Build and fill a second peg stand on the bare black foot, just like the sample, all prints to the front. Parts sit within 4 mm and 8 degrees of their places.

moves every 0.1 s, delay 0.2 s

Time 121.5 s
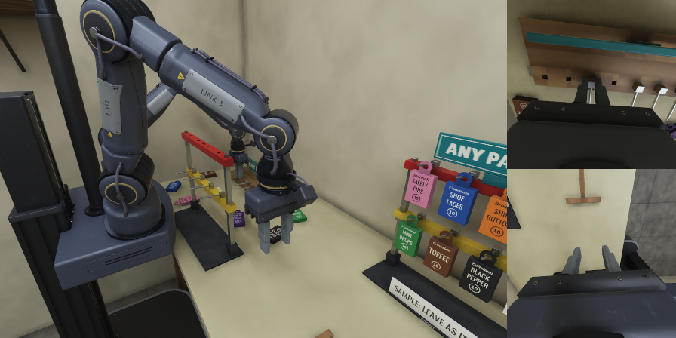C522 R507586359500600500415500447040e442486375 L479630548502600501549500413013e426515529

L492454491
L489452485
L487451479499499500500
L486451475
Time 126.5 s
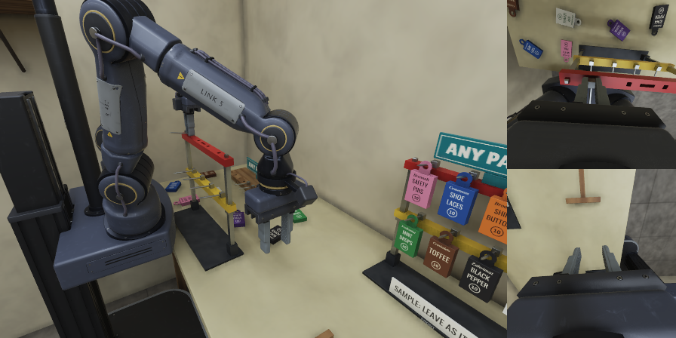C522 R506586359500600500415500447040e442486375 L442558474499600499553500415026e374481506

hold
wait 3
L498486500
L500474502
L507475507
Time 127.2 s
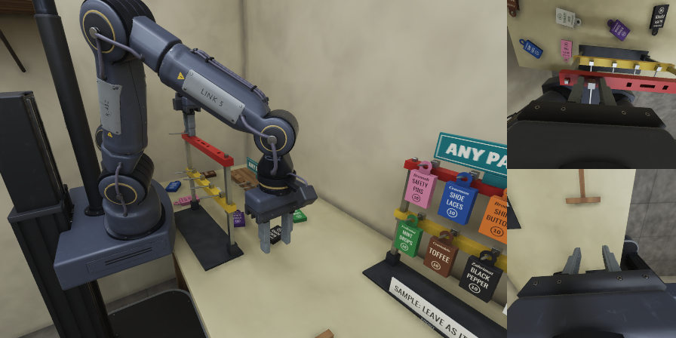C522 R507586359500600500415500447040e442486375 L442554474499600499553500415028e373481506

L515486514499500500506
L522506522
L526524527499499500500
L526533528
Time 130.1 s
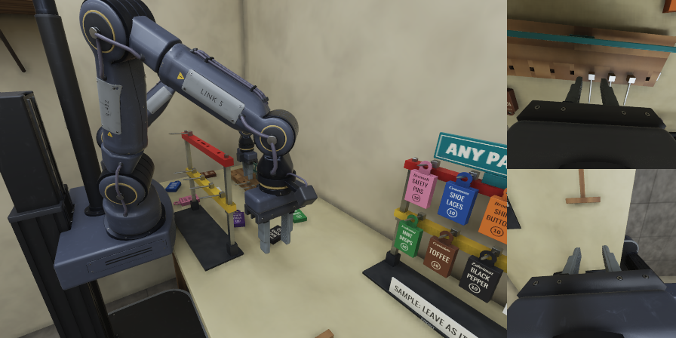C522 R506586359500600500415500447040e442486375 L490627528502600501548500412034e432516519

hold
L499499500
L499499500500500499466
hold
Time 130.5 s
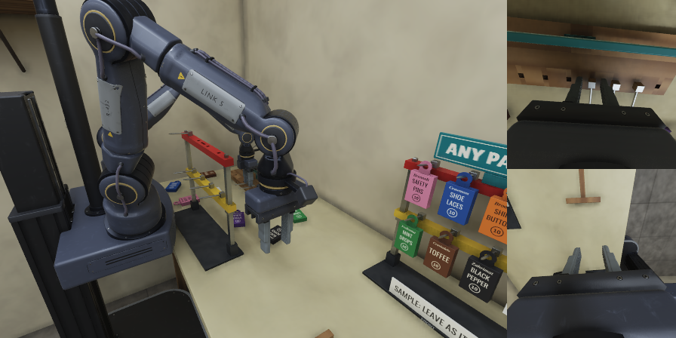C522 R506586359500600500415500447040e442486375 L490632528502600501548500412034e434518520

hold
hold
hold
hold
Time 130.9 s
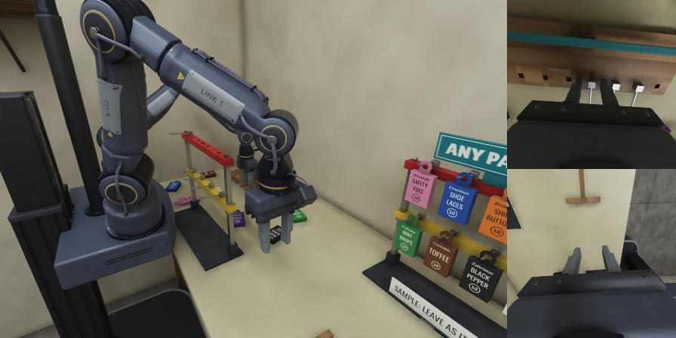C522 R506586359500600500415500447040e442486375 L490632528502600501548500412014e434518520

hold
hold
L499486500
L498472499
L497462494499499501500
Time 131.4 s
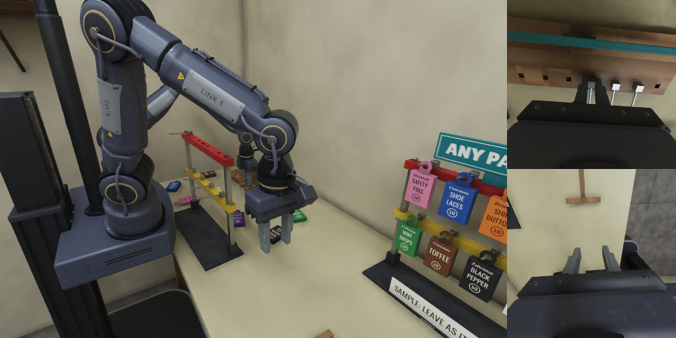C522 R506586359500600500415500447040e442486375 L490632528502600501548500412013e433517519

L495457487498497502500
L493455480497497502500
L491454474497497501500
L489456472498498501500
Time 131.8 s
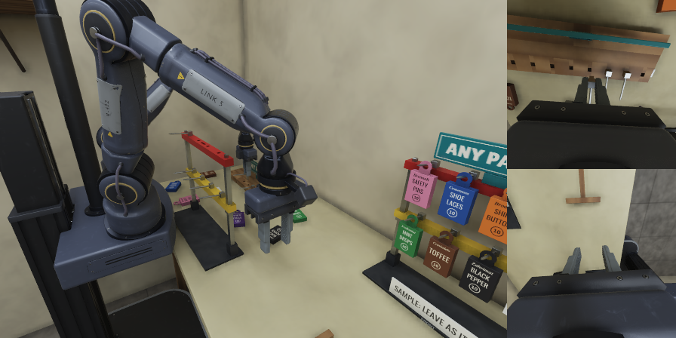C522 R506586359500600500415500447040e442486375 L488612523501600499551499414013e425506516

L489457471498498501500
L489457470498498501500
L488458470498498502500
L487457470
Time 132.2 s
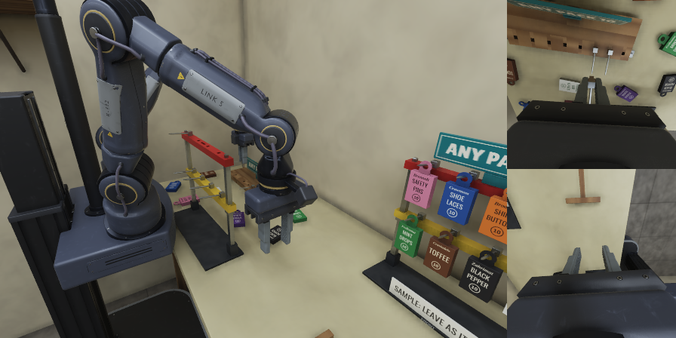C522 R506586359500600500415500447040e442486375 L484595512500600496553497416013e415496511

L486457470499499501500
L484459469
L483459469
L483461469
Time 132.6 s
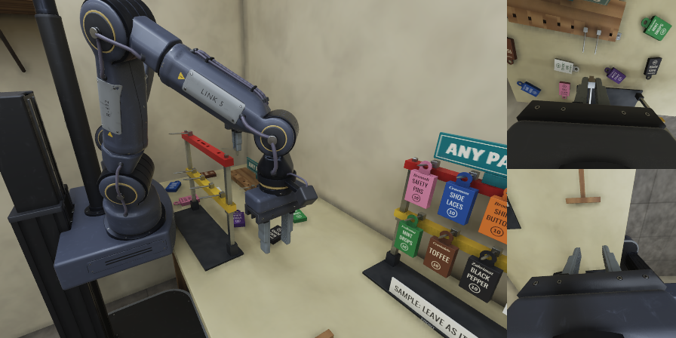C522 R506586359500600500415500447040e442486375 L479577498498600495555497417013e405489506

L482462468
L479464467
L477466467501500500500
L475469465
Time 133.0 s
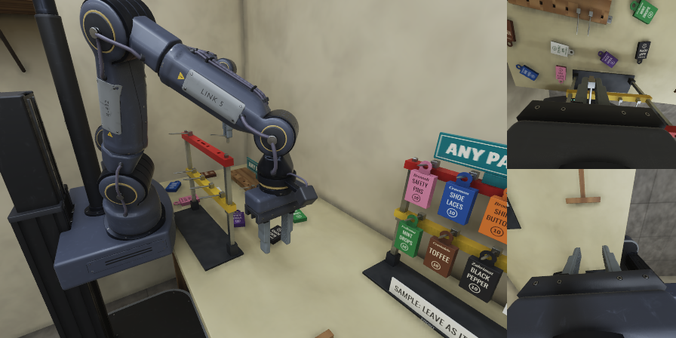C522 R506586359500600500415500447040e442486375 L470558483498600495555497417013e396484502

L474473463501500500500
L472480461502501500500
L473489462502502500500
L479503471502501499500
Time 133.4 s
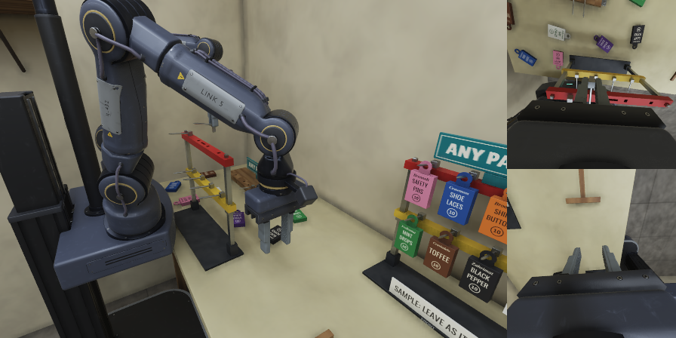C522 R506586359500600500415500447040e442486375 L459547466499600498555499416013e388482499

L486513481501501499500
L493511492
L497504499
L498500501500500500500
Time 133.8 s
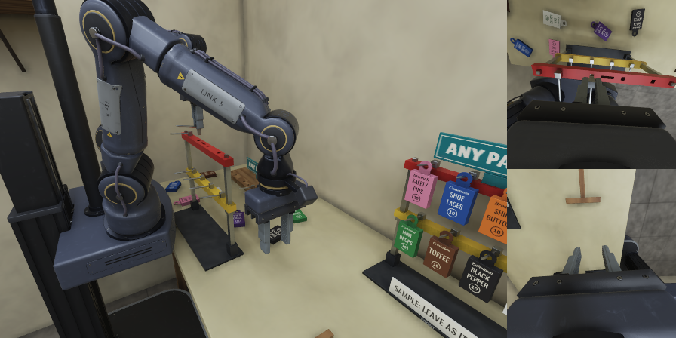C522 R506586359500600500415500447040e442486375 L452550457500600500553500415013e386481497

hold
hold
L499502501
L499504501501500499500
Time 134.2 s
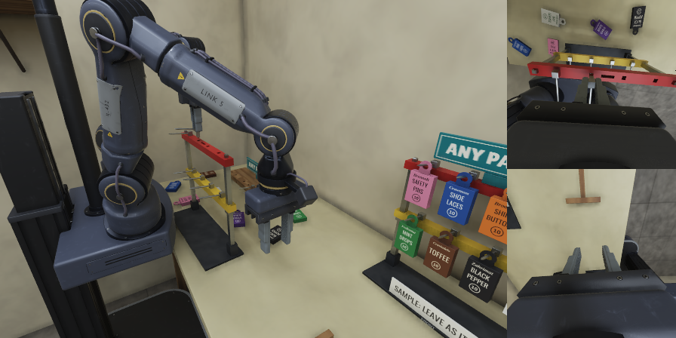C522 R506586359500600500415500447040e442486375 L452550457500600500553500415013e386481497

L499505501
L498505501
L498505501
L499505501
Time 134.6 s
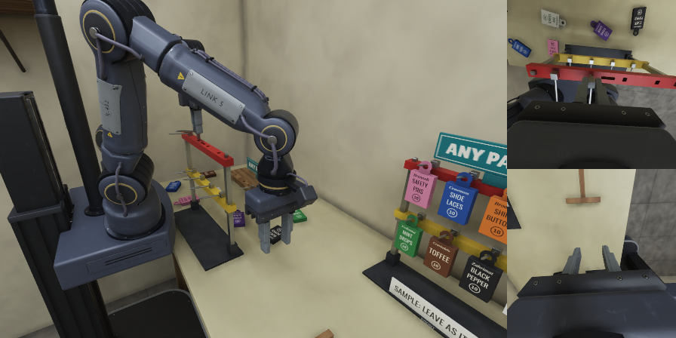C522 R506586359500600500415500447040e442486375 L452553458500600501553500415013e386481497

L499505500
L498505500
L498504501
L498504501
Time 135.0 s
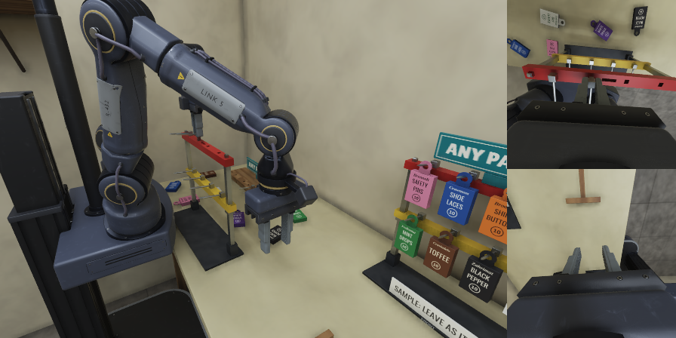C522 R507586359500600500415500447040e442486375 L452555457500600501553500415013e386481497

L499505500
L499505500
L498504501
L498502501
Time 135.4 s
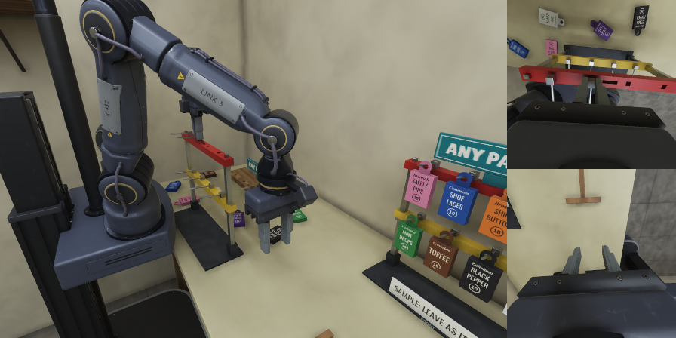C522 R507586359500600500415500447040e442486375 L453557457500600501553500415013e387481497

L498499500
hold
hold
hold
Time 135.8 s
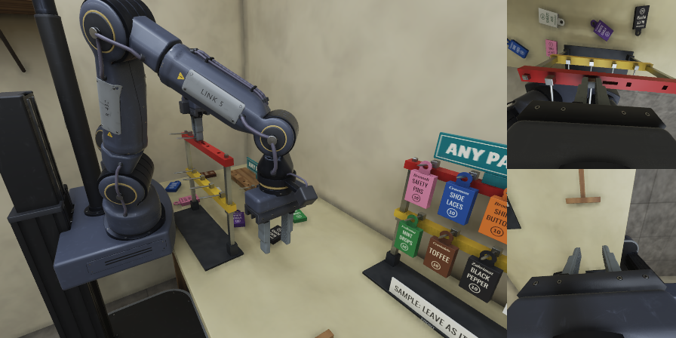C522 R506586359500600500415500447040e442486375 L452557457500600501553500415013e387481497

L499499501
hold
hold
L498500501500500500515
hold
L498499500
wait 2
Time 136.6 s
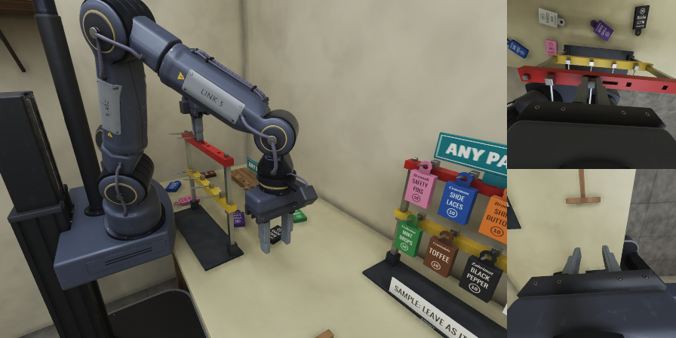C522 R506586359500600500415500447040e442486375 L453557458500600501553501415013e387481497

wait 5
L498500501
hold
hold
L498499501
hold
L498498501
L498487500
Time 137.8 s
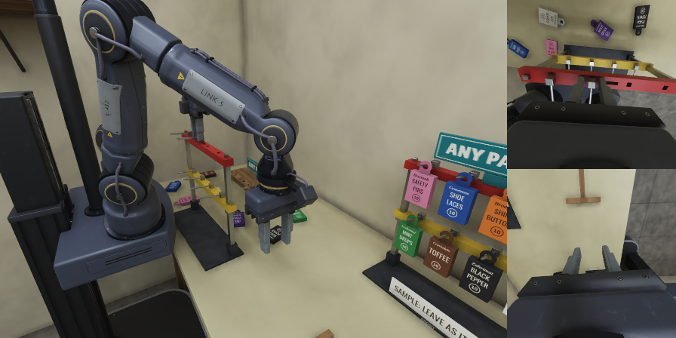C522 R506586359500600500415500447040e442486375 L452557458500600501553501415028e387481497

L499476501
L507478506501500500500
L517487513502500500506
L525506521502500501500
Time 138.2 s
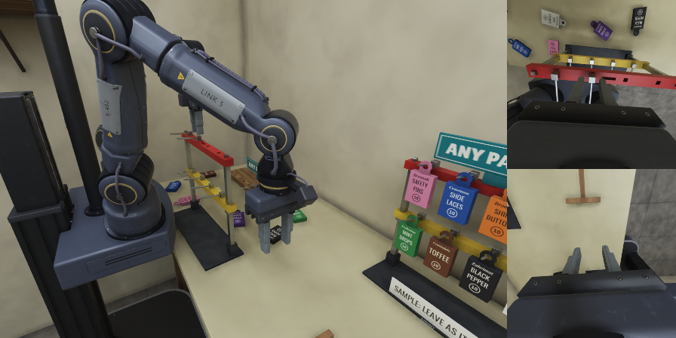C522 R506586359500600500415500447040e442486375 L454550459500600501553501415028e386481497

L528523526502500501500
L528533529502500500500
L525536530
L522536531501500499500
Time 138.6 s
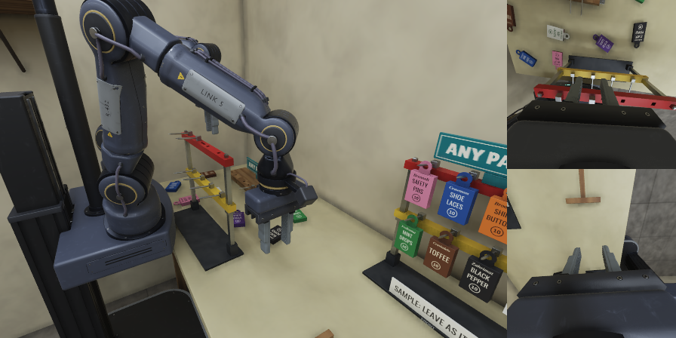C522 R507586359500600500415500447040e442486375 L466558469499600504553504415034e396483496

L521537532501501499500
L520538533501501500500
L518536533
L518536534500501499500
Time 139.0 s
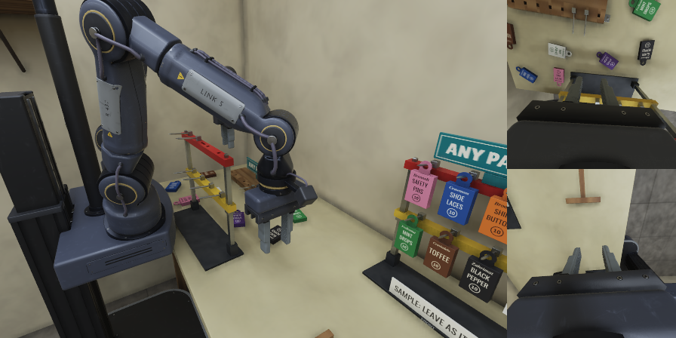C522 R506586359500600500415500447040e442486375 L477576484499600506552506415034e406488498

L517535534
L516536535499501499500
L515535535499502499500
L515536536499502498500
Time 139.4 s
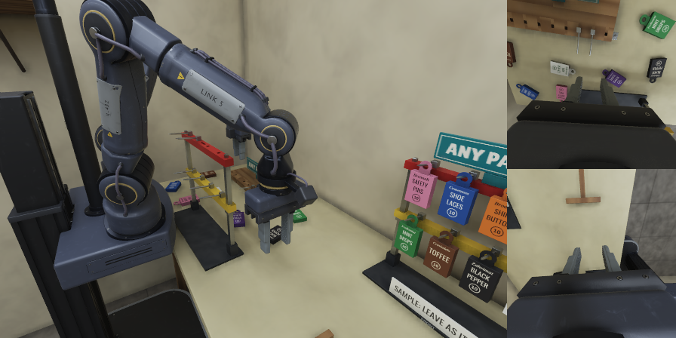C522 R506586359500600500415500447040e442486375 L486593499499600505551504414034e417495503

L515537535499501498500
L514538533498501499500
L512539529498502499500
L508536521
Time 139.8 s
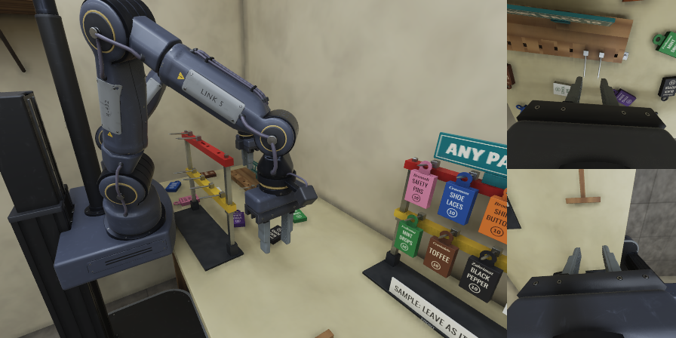C522 R506586359500600500415500447040e442486375 L492607512500600503549502413034e426505511

L505530512499501498500
L502517505
L499505501
hold
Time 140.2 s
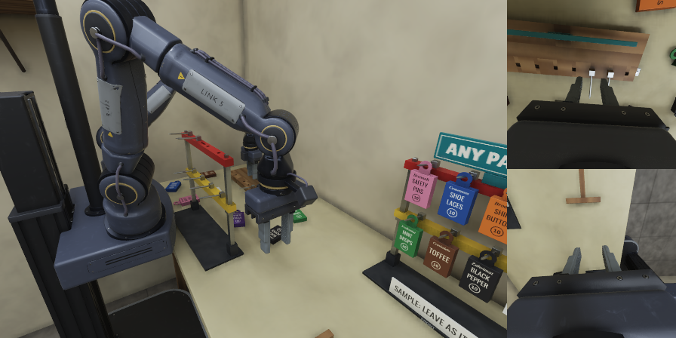C522 R506586359500600500415500447040e442486375 L495620518502600501548500412034e432513515

L499499500
L499501500
L499510500
L500521499500501500500
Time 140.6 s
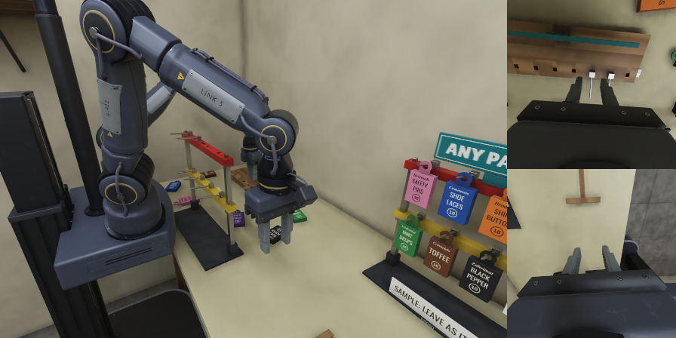C522 R506586359500600500415500447040e442486375 L495621518502600501548500412034e432513515

L500526500501501500500
L500524500
L500514500
L499505501
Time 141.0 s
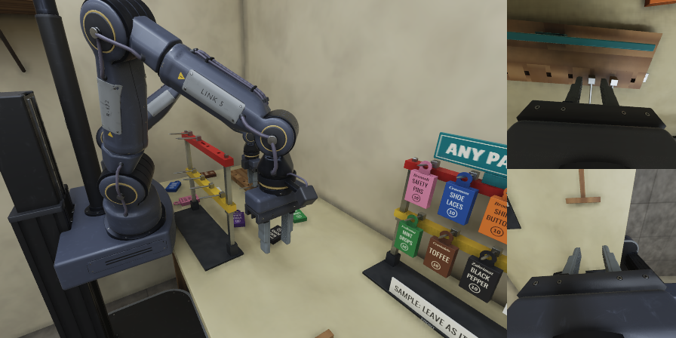C522 R507586359500600500415500447040e442486375 L496632518502600502547501412034e437519515

hold
L498499500500500500466
hold
L499499500
hold
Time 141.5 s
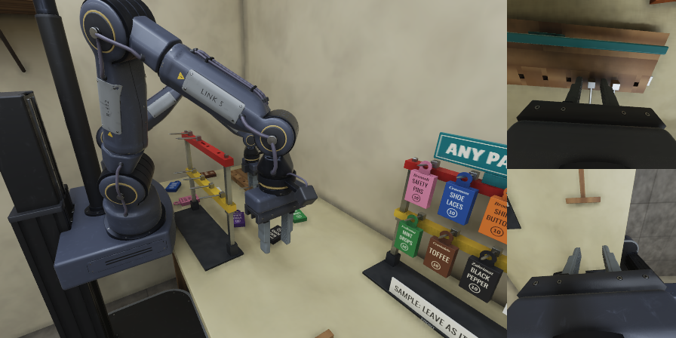C522 R506586359500600500415500447040e442486375 L495632518502600502547501412033e437520515

hold
hold
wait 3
L499486500
L499471499
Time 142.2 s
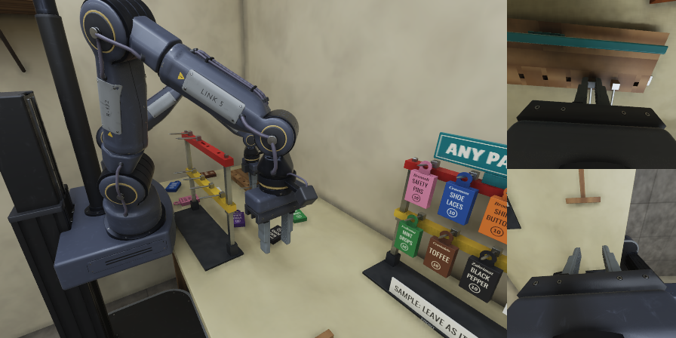C522 R506586359500600500415500447040e442486375 L496632518502600502547501412013e437520515

L497460495500499500500
L495455489499498500500
L494453481
L493453475499498501500
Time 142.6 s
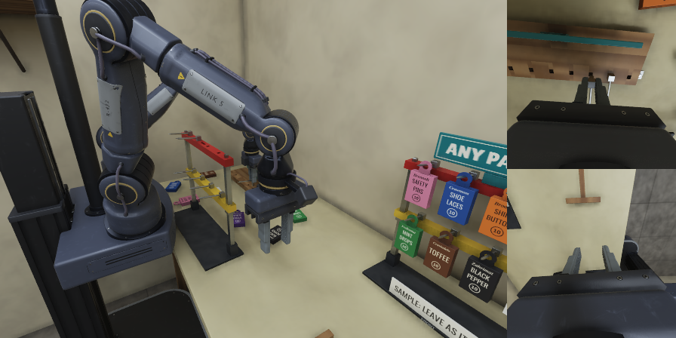C522 R506586359500600500415500447040e442486375 L495619516502600502548500412013e431510513

L493454471499498501500
L492455470499498501500
L492456468
L492457467499499501500
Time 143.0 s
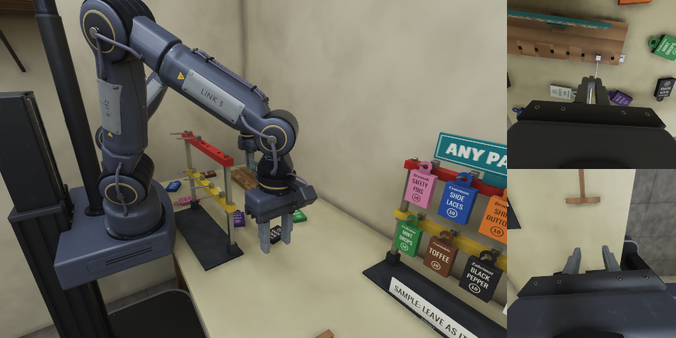C522 R506586359500600500415500447040e442486375 L492599505501600500550500414013e422500507

L491459467499498500500
L490459466
L489460465499499501500
L489460464
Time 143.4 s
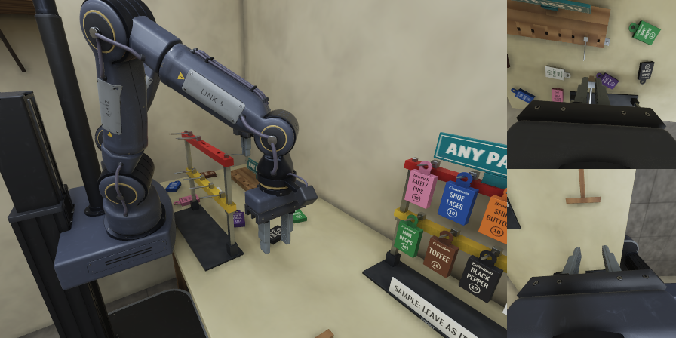C522 R506586359500600500415500447040e442486375 L488578489501600500552499415013e414493501

L487462464
L484462462
L482466463500499500500
L480467461
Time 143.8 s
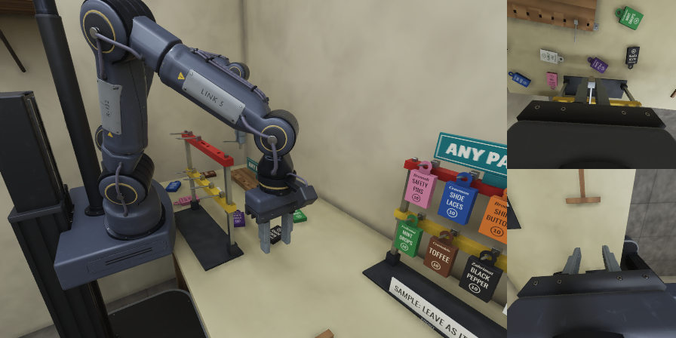C522 R506586359500600500415500447040e442486375 L483562473500600499553499415013e408488496

L477470460
L475474459
L472481459
L471490461501501501500
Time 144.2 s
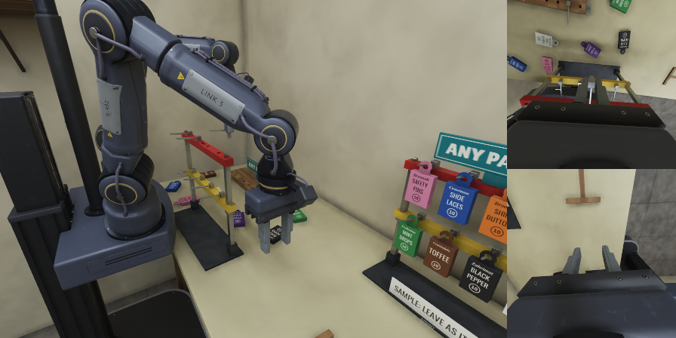C522 R506586359500600500415500447040e442486375 L473548455500600499554499416013e402485490

L476503470
L483513481
L491511492
hold
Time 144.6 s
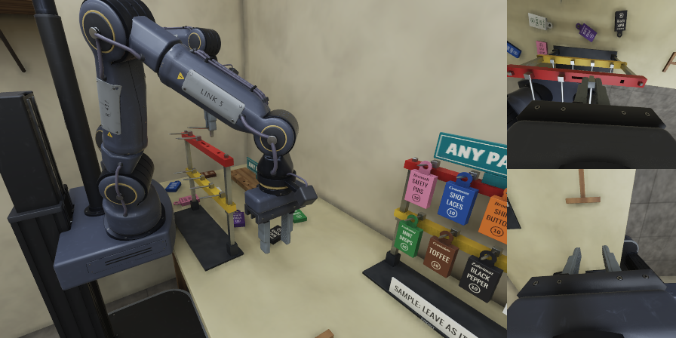C522 R506586359500600500415500447040e442486375 L463549442499600500553501415013e398484486

hold
hold
L499501501
L499503501
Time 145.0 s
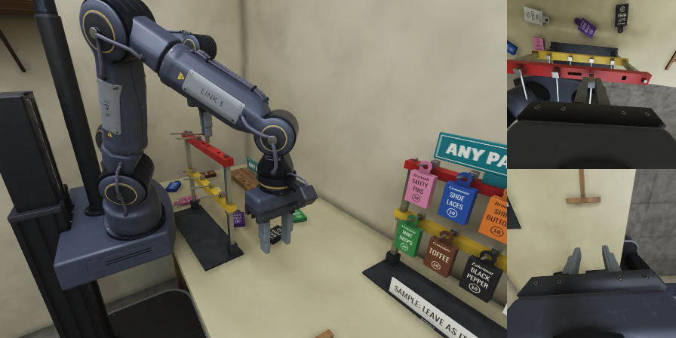C522 R507586359500600500415500447040e442486375 L462550441499600500553500415013e398484486

L499505501500501499500
L499505501
L498504500
L498505500
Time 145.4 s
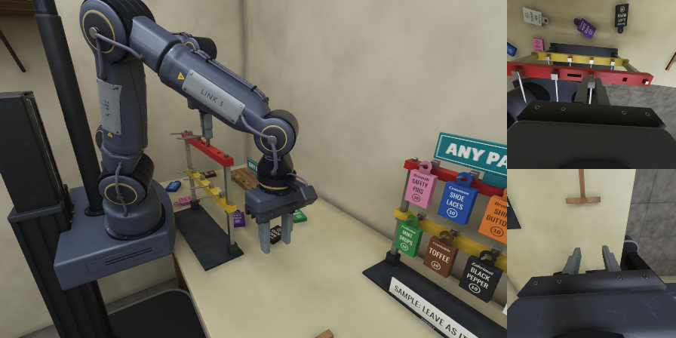C522 R506586359500600500415500447040e442486375 L463552442500600500552500415013e398484486

L498505500
L499505501
L499505501
L499505500
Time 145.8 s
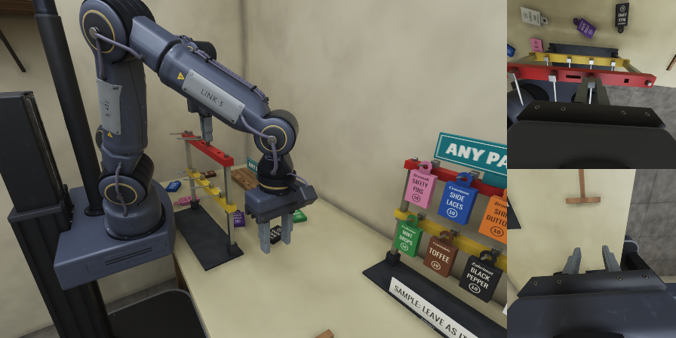C522 R506586359500600500415500447040e442486375 L463554441500600500552500415013e399484486

L498504500
L498504500
L498505501
L499504501
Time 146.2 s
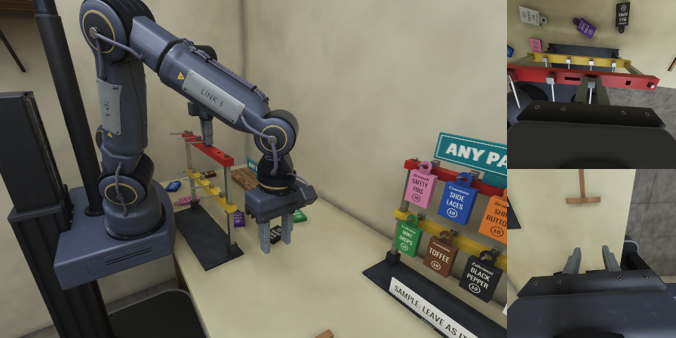C522 R506586359500600500415500447040e442486375 L462557441500600500552500415013e399484486

L499499500
hold
hold
hold
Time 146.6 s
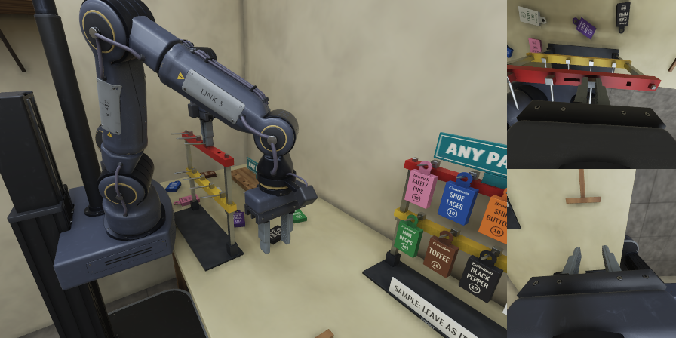C522 R506586359500600500415500447040e442486375 L463557441500600500552500415013e399484486

L498499501
hold
hold
L499500500500500500515
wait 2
L498499501
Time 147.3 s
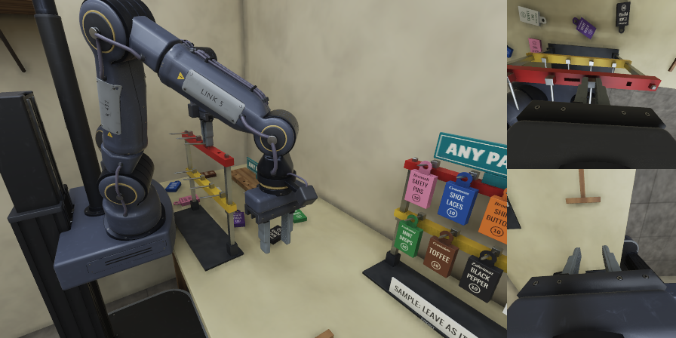C522 R506586359500600500415500447040e442486375 L463557441500600500552500415021e399484486

hold
hold
hold
L499486500
L500473502
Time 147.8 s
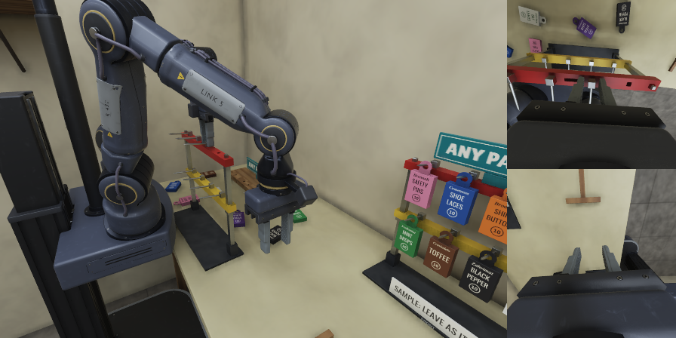C522 R506586359500600500415500447040e442486375 L462557442500600500552500415028e399484486

L505474509
L512485519500500500506
L519506529
L522524535
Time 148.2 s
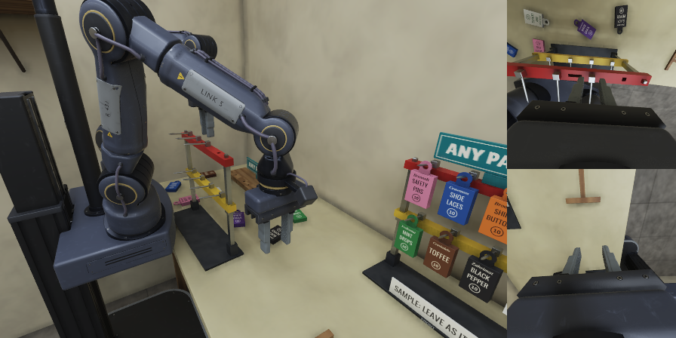C522 R506586359500600500415500447040e442486375 L464548444500600500552500415028e399484487

L521533536
L519535535500501499500
L518536535
L517536536
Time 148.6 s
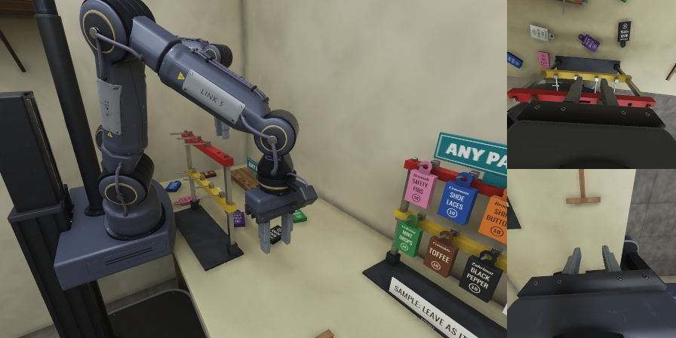C522 R507586359500600500415500447040e442486375 L476561460500600500552500414034e405487492

L516536536
L516537537500501499500
L516537537
L516536537
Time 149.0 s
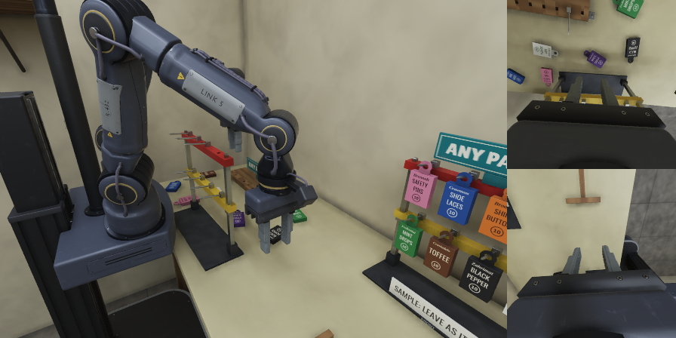C522 R506586359500600500415500447040e442486375 L483575474500600500551500414034e413491496

L516536536500501499500
L516536536501501499500
L516536535501501499500
L516538535
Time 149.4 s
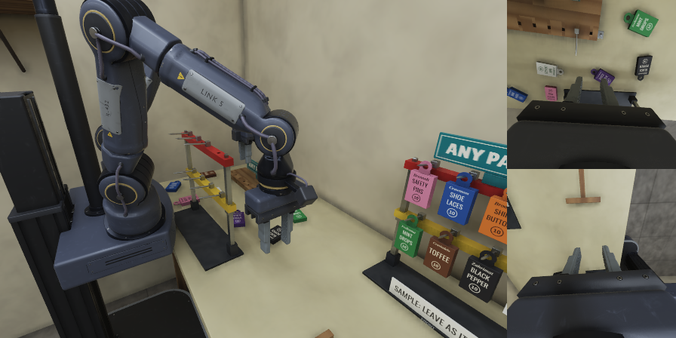C522 R506586359500600500415500447040e442486375 L492594492501600500550500413034e422499502

L515541532501501499500
L513542528
L509537520
L505529511500501499500
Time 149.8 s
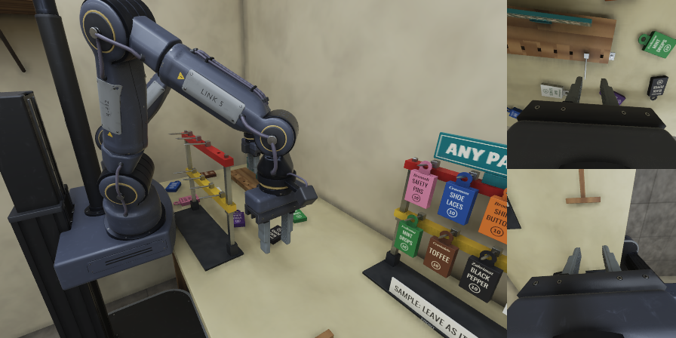C522 R507586359500600500415500447040e442486375 L499612505501600501549500413034e433510507

L502516504
L500505501
hold
hold
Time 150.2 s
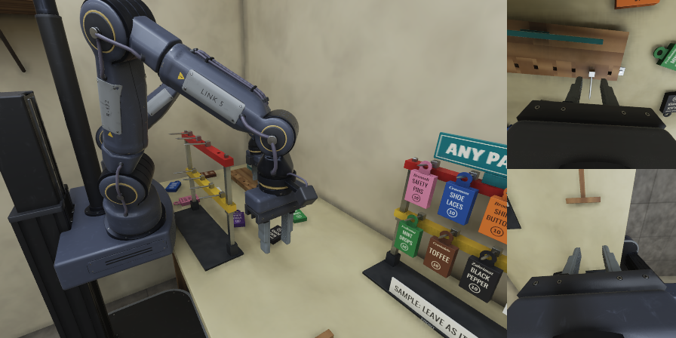C522 R506586359500600500415500447040e442486375 L501620508502600501548500412034e436515509

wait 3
L499499500
hold
hold
L499511500
L499523500
L499527500501500500500
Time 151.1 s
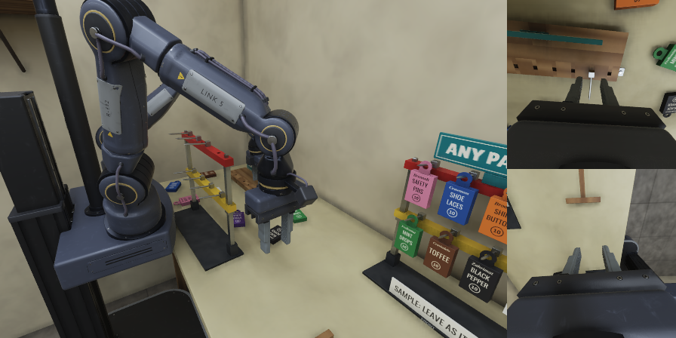C522 R506586359500600500415500447040e442486375 L501621508502600501548500412034e437516509

L499524500
L499514500
hold
hold
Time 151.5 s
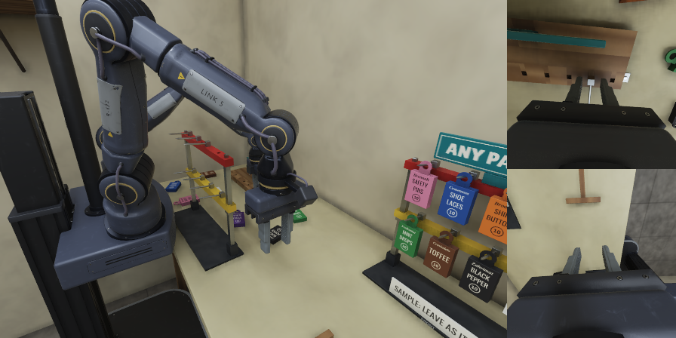C522 R507586359500600500415500447040e442486375 L501632508502600502548501412034e441522508

L498499500500500499466
hold
L499499500500500500500
hold
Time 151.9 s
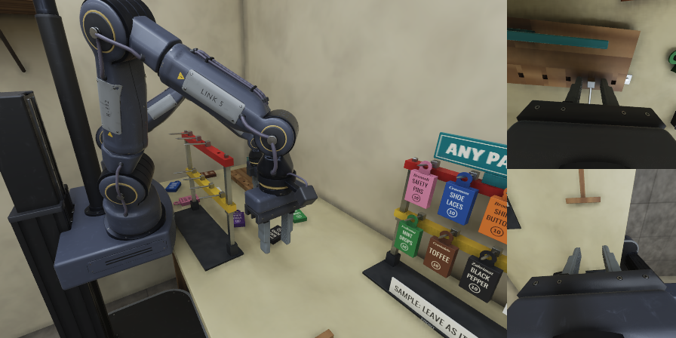C522 R506586359500600500415500447040e442486375 L501632508502600502548500412034e440521508

hold
hold
hold
hold
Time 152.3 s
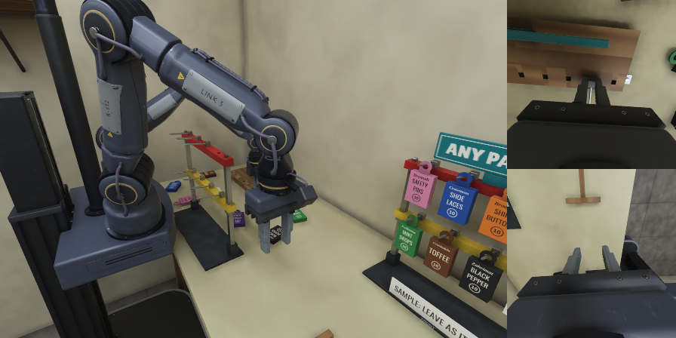C522 R506586359500600500415500447040e442486375 L501632508502600502548501412013e441521508

L499487500
L499473499
L500461496
L500456491500499499500
L500452484501498499500
